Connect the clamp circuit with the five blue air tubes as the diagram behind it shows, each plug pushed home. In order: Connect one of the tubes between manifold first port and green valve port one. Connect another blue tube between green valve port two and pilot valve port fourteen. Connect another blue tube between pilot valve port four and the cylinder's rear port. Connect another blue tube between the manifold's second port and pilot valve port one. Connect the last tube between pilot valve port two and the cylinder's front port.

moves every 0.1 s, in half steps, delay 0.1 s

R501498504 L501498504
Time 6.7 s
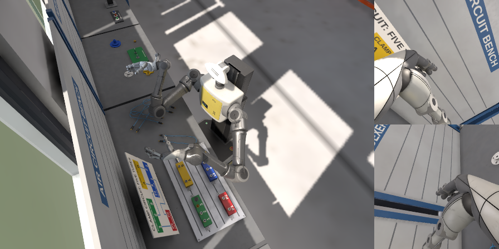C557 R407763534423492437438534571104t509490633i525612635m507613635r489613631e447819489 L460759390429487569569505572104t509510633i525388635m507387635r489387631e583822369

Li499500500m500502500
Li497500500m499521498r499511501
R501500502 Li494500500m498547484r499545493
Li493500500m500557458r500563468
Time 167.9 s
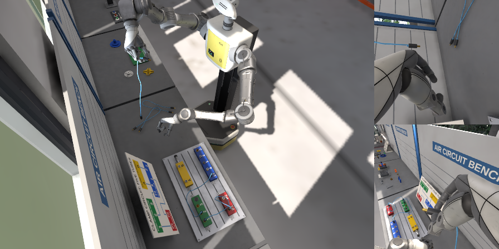C557 R453674456549584477458500409002t518538622i519563623m507549567r489547560e474681556 L462806431460570441583500444014t516471622i518427624m506453580r489457571e587753435

Rt499512495
Rt499512495
Rt499512496
Rt499512496
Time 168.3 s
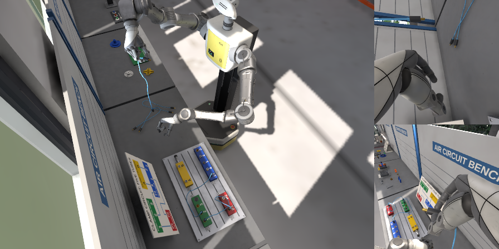C557 R453674456549584477458500409002t518538622i519563623m507549567r489547560e474681556 L462806431460570441583500444014t516471622i518427624m506453580r489457571e587753435

Rt499512496
Rt499512495
Rt499512495
Rt499512495
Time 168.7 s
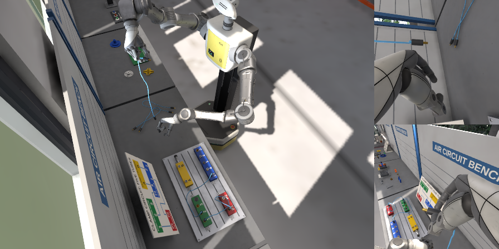C557 R453674456549584477458500409002t518538622i519563623m507549567r489547560e474681556 L462806431460570441583500444014t516471622i518427624m506453580r489457571e587753435

Rt499512496
Rt499512496
Rt499512496
Rt499512495
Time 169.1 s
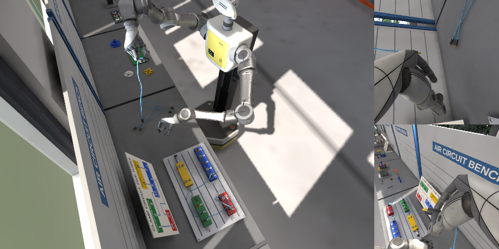C557 R452674456549584477458500409002t518538622i519563623m507549567r489547560e474681556 L462806431460570441583500444014t516471622i518427624m506453580r489457571e587753435

Rt499512495
Rt499512496
Rt499512496
Rt499512496
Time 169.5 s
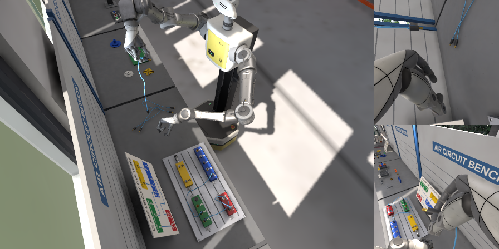C557 R453674456549584477458500409002t518538622i519563623m507549567r489547560e474681556 L462806431460570441583500444014t516471622i518427624m506453580r489457571e587753435

Rt499512495
Rt499512495
Rt499512495
Rt499512496
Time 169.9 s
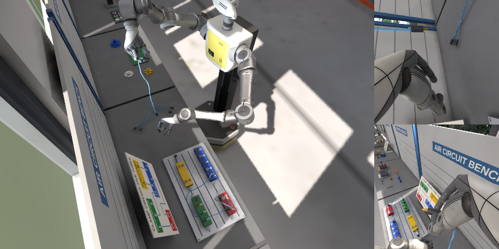C557 R453674456549584477458500409002t518538621i519563623m507549567r489547560e474681556 L462806431460570441583500444014t516471622i518427624m506453580r489457571e587753435

Rt499512496
Rt499512496
Rt499512495
Rt499512495
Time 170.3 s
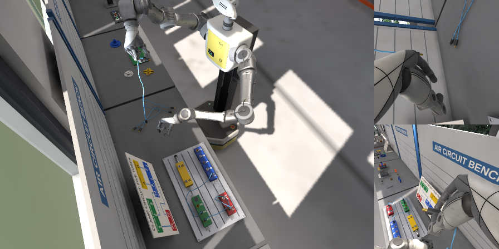C557 R453674456549584477458500409002t518538622i519563623m507549567r489547560e474681556 L462806431460570441583500444014t516471622i518427624m506453580r489457571e587753435

Rt499512495
Rt498512496
Rt498512496
Rt498512496
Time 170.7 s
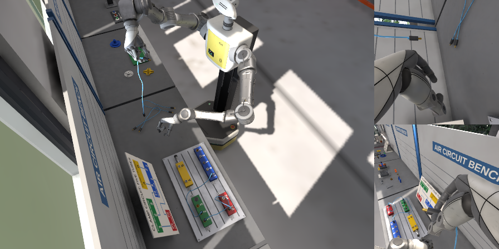C557 R453674456549584477458500409002t518538622i519563623m507549567r489547560e474681556 L462806431460570441583500444014t516471622i518427624m506453580r489457571e587753435

Rt498512495
Rt498512495
Rt498512495
Rt498512496
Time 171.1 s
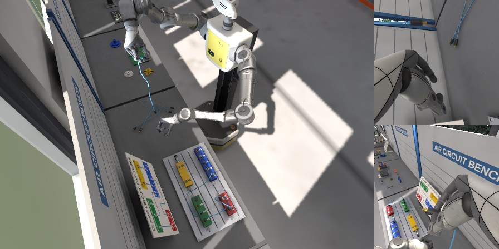C557 R453674456549584477458500409002t518538621i519563623m507549567r489547560e474681556 L462806431460570441583500444014t516471622i518427624m506453580r489457571e587753435

Rt498512496
Rt498512496
Rt498512495
Rt498512495
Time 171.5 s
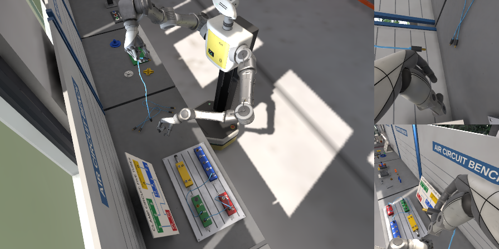C557 R453674456549584477458500409002t518538622i519563623m507549567r489547560e474681556 L462806431460570441583500444014t516471622i518427624m506453580r489457571e587753435

Rt498512495
Rt498512496
Rt498512496
Rt498512496
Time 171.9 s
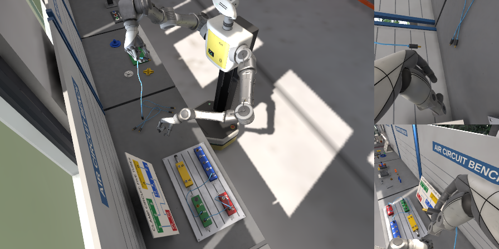C557 R453674456549584477458500409002t518538622i519563623m507549567r489547560e474681556 L462806431460570441583500444014t516471622i518427624m506453580r489457571e587753435

Rt498512495
Rt498512495
Rt498512495
Rt498512496
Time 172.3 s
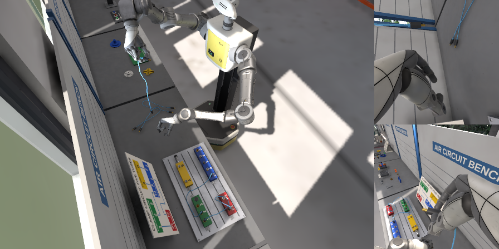C557 R453674456549584477458500409002t518538621i519563623m507549567r489547560e474681556 L462806431460570441583500444014t516471622i518427624m506453580r489457571e587753435

Rt498512496
Rt498512496
Rt498512495
Rt498512495
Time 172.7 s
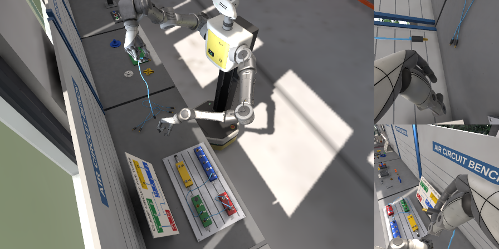C557 R453674456549584477458500409002t518538622i519563623m507549567r489547560e474681556 L462806431460570441583500444014t516471622i518427624m506453580r489457571e587753435

Rt498512495
Rt498512496
Rt498512496
Rt498512496
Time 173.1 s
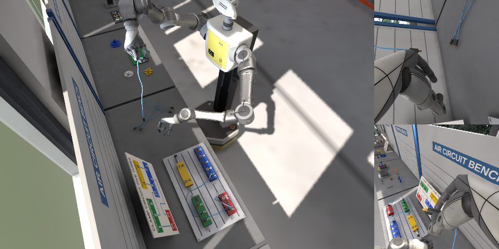C557 R452674456549584477458500409002t518538622i519563623m507549567r489547560e474681556 L462806431460570441583500444014t516471622i518427624m506453580r489457571e587753435

Rt498512495
Rt498512495
Rt498512495
Rt498512496
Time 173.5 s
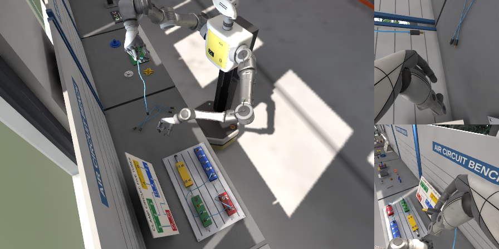C557 R453674456549584477458500409002t518538621i519563623m507549567r489547560e474681556 L462806431460570441583500444014t516471622i518427624m506453580r489457571e587753435

Rt498512496
Rt498512496
Rt498512495
Rt498512495
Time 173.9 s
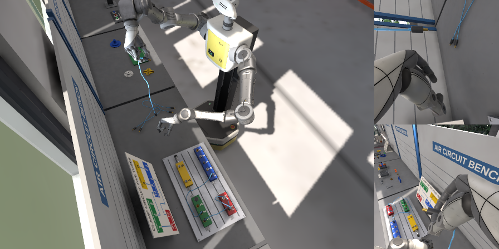C557 R453674456549584477458500409002t518538622i519563623m507549567r489547560e474681556 L462806431460570441583500444014t516471622i518427624m506453580r489457571e587753435

Rt498512495
Rt497512496
Rt497512496
Rt497512496
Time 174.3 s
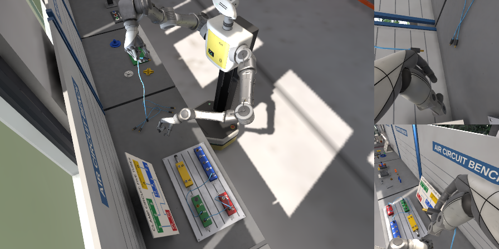C557 R453674456549584477458500409002t518538621i519563623m507549567r489547560e474681556 L462806431460570441583500444014t516471622i518427624m506453580r489457571e587753435

Rt497512495
Rt497512495
Rt497512495
Rt497512496
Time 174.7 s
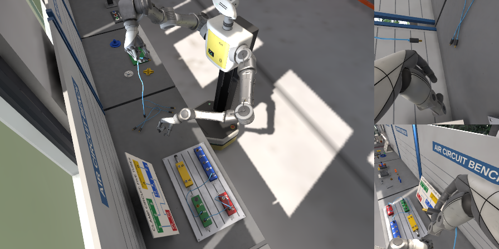C557 R453674456549584477458500409002t518538621i519563623m507549567r489547560e474681556 L462806431460570441583500444014t516471622i518427624m506453580r489457571e587753435

Rt497512496
Rt497512496
Rt497512495
Rt497512495
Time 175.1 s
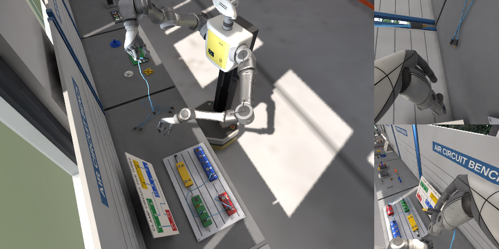C557 R453674456549584477458500409002t518538622i519563623m507549567r489547560e474681556 L462806431460570441583500444014t516471622i518427624m506453580r489457571e587753435

Rt497512495
Rt497512496
R505506509t497512496
R506512510t497512496
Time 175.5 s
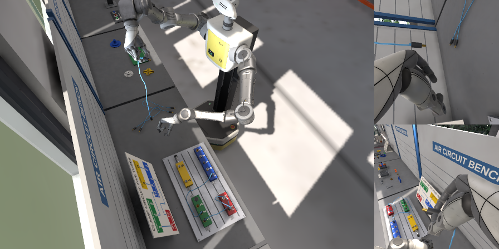C557 R453674456549584477458500409002t518538622i519563623m507549567r489547560e473682556 L462806431460570441583500444014t516471622i518427624m506453580r489457571e587753435

R505524513t497512495
R504534516499500498500t497512495
R506548517t498515494i503486493
R508556516t498517493i503483491
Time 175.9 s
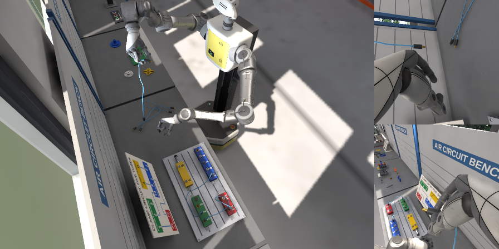C557 R453680457549584477458500409002t518538621i519563623m507549567r489547560e461693560 L462806431460570441583500444014t516471622i518427624m506453580r489457571e587753435

R512560515t499520491i504481489
R510558515t498519492i499484491
R509560513t499520491i498484491e469556519
R507560512t499519492
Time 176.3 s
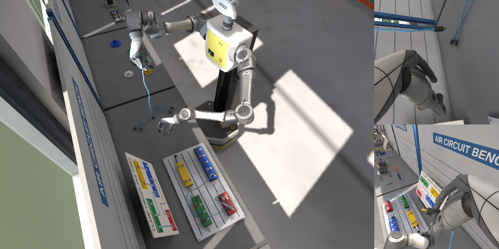C557 R455692460549584477458500409001t518538621i519562623m507549567r489547560e452707564 L462806431460570441583500444014t516471622i518427624m506453580r489457571e587753435

R505560513t498513495i503488494m500500499r500500499
R507560512t497512496i502489495
R507562512t497512496m500500501
R506560510t498512495m500500501r500500501
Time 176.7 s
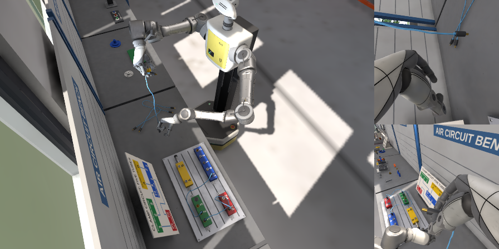C557 R457705461549584477458500409002t518538622i519562624m507549566r489547559e447718568 L462806431460570441583500444014t516471622i518427624m506453580r489457571e587753435

R506560510t497512495i502489494
R506560510t497512495
R504560509t497512496
R503560507t497512496
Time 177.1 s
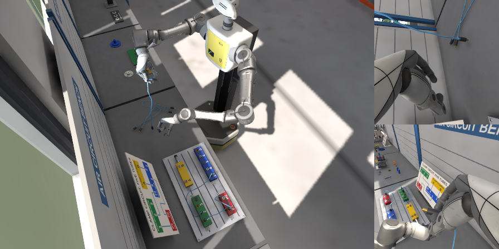C557 R458718463549584477458500409002t518538621i519562623m507549567r489547560e445729571 L462806431460570441583500444014t516471622i518427624m506453580r489457571e587753435

R504558509t497512496
R506556510t497512495
R511554517t497512495
R517554528499498498500t497512495
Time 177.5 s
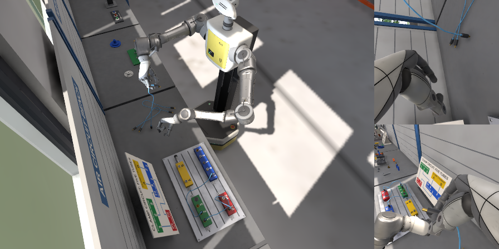C557 R458731464549584477458500409002t518538622i519562623m507549567r489547560e443739574 L462806431460570441583500444014t516471622i518427624m506453580r489457571e587753435

R524556540499492498500t497512496
R530562551500486500500t497512496
R534570560500482500500t498513495i503487493
R534578566502478499500t498516493i503485491
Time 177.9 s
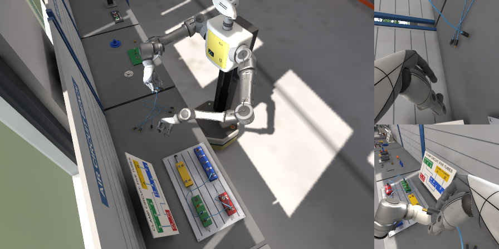C557 R464743472551584480463500407002t518538622i519562623m507549567r489547560e441751583 L462806431460570441583500444014t516471622i518427624m506453580r489457571e587753435

R536584570502474499500t498519492i503482490
R536586570500472500500t499522491i504480488
R535588568500470500500t499524489i504478486
R532588567502470499500t500526487i504476484
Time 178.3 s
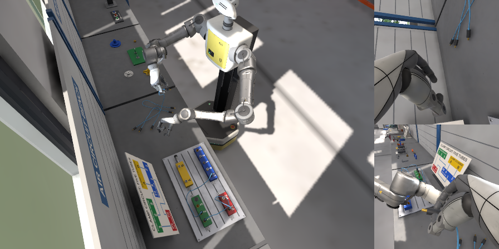C557 R471761486553584489480499402001t518538621i520562623m507549567r489547560e441766595 L462806431460570441583500444014t516471622i518427624m506453580r489457571e587753435

R532588567502472499500t500526487
R532590567500472500500t500526488
R530590568500472500500t500526488
R530590566502472499500t500526488
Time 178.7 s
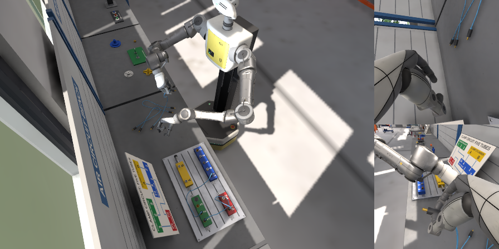C557 R478780499554584500500500400001t518538621i519562623m507549567r489547560e443777606 L462806431460570441583500444014t516471622i518427624m506453580r489457571e587753435

R530590566502472499500t500526488 L499498509
R530590566500472500500t500526488 L496500519500502500500
R528584562500474500500t500526487 L492504542
R525576555500478500500t500526487 L485510566500504500500
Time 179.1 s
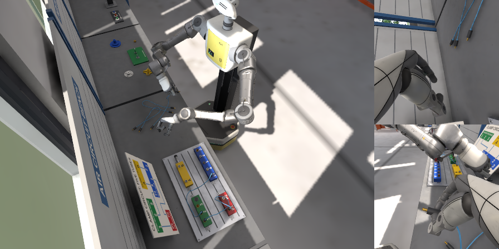C557 R484799513553584510519499402001t518538621i519562623m507549567r489547560e447786617 L461806433460570442582500443014t516471622i518427624m506453580r489457571e586754435

R518560542500482500500t500526488 L478518592500506500500
R513540529500488500500t499521491i504481488 L471524614500508500500
R506520517500494500500t498515494i503485492m500500499r500500499 L470532621500508500500
Rt497511496i502489495 L467542620500508500500
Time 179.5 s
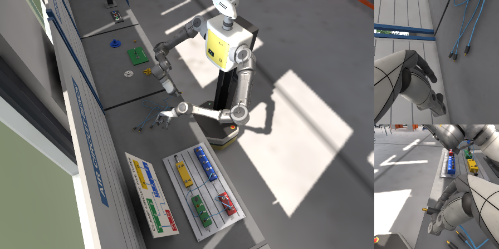C557 R488810521552584516530499405001t518538621i519562623m507549567r489547560e450790622 L456811453457571444580500439014t516471622i518427624m506453580r489457571e578764439

Rt497511496 L469546602500506500500
Rt497512496m500500501 L473548579500504500500
R503498501t497512495r500500501 L482542552500504500500
Rt497512495 L487532528e479520517
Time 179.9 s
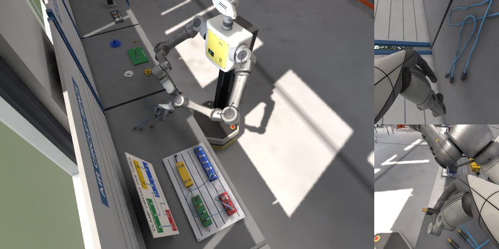C557 R488811521552584516530499405002t518538622i519562623m507549567r489547559e450790622 L450821472455571445577500437014t516471622i518427624m506453580r489457571e569776447

Rt497512495 L495518510e488506507
Rt497512496 Le493504505
Rt497512496
Rt497512496i502489494
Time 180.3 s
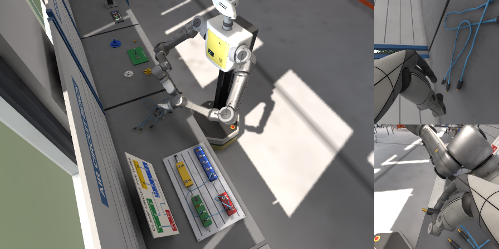C557 R488811521552584516530499405002t518538621i519562623m507549568r489547560e450790622 L448824474455571446577500436014t516471622i518427624m506453580r489457571e568777448

Rt497512495
Rt497512495
Rt497512495
Rt497512496 L502498499
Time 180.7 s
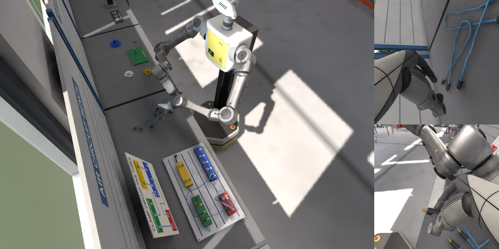C557 R488811521552584516530499405002t518538621i519562623m507549568r489547560e450790622 L449824474455571446577500436014t516471622i518427624m506453580r489457571e568777448

Rt497512496
Rt497512496 L502498499
Rt497512495
Rt497512495
Rt497512495
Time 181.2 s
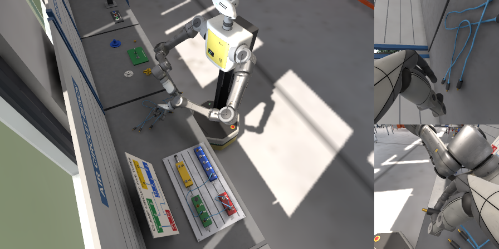C557 R488811521552584516530499405002t518538621i519562623m507549568r489547560e450790622 L449824474455571446577500436014t516471622i518427624m506453580r489457571e568777448

Rt497512496 L496500501
Rt497512496 L491506504500498500500
Rt497512496 L479518508500492500500
Rt497512496 L469528510500486500500
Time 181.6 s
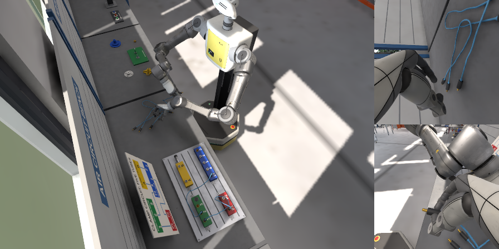C557 R488811521552584516530499405002t518538621i519562623m507549568r489547560e450790622 L447826474455571445577500437014t516471622i518427624m506453580r489457571e566779450

Rt497512495 L464532512500484500500
Rt497512495 L466532511500484500500
Rt496512495 L473526508500486500500
Rt496512496 L483518506498488501500
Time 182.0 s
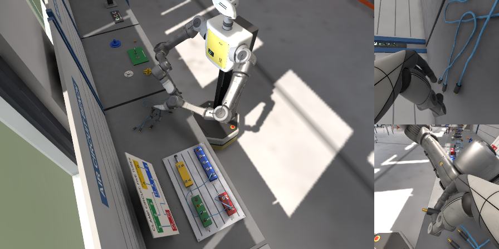C557 R488811521552584516530499405002t518538621i519562623m507549568r489547560e450790622 L440833476462571441584500446014t516471622i518427624m506453580r489457571e558786458

Rt496512496 L493508503
Rt496512496 L499502503
Rt496512496
Rt496512495
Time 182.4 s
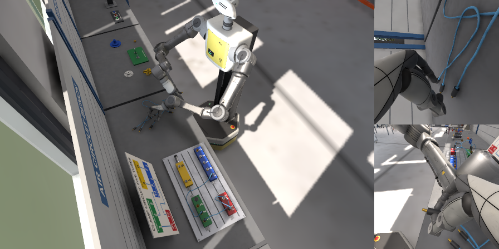C557 R488811521552584516530499405002t518537622i519562623m507549568r489547560e450790622 L438834476464571439586500449014t516471622i518427624m506453580r489457571e557787460

Rt496512495 L502500499
Rt496512495 L499506498
Rt496512496 L497516493
Rt496512496 L492530486
